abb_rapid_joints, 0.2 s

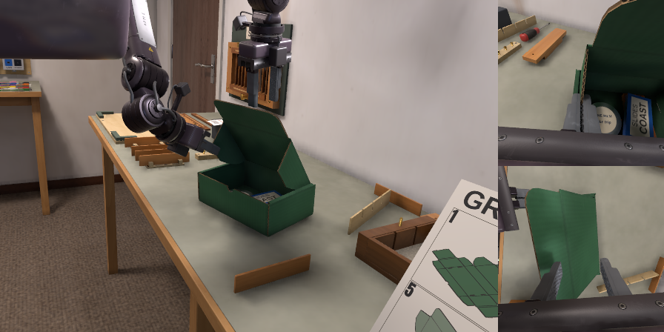R joints 106 19 -106 97 -70 6 80, 497 -16 266, 14 9 -99, 99 -3 14, 53. L joints 89 19 -145 117 -11 -83 153, 458 97 130, 87 -1 -48, 0 -100 1, 2. Torso joints 832. Base. Camera -148 -599 394, 69 65 -31, 70 -71 7
T_ROB_R: MoveAbsJ [105.6,18.7,-106.5,97.0,-70.3,6.0,80.0], vmax, fine, tool0;
T_ROB_R: g_MoveTo 52.7;
T_ROB_L: MoveAbsJ [89.0,18.6,-145.5,117.0,-11.5,-83.5,153.4], vmax, fine, tool0;
T_ROB_L: g_MoveTo 1.7;
Set_torso [831.6];
Set_base [0.0,0.0,0.0];

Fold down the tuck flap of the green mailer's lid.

T_ROB_R: MoveAbsJ [105.4,18.5,-106.7,95.6,-70.1,6.3,78.9], vmax, fine, tool0;
T_ROB_L: MoveAbsJ [88.5,20.1,-143.7,116.7,-12.4,-82.1,151.9], vmax, fine, tool0;
T_ROB_L: g_MoveTo 0.0;
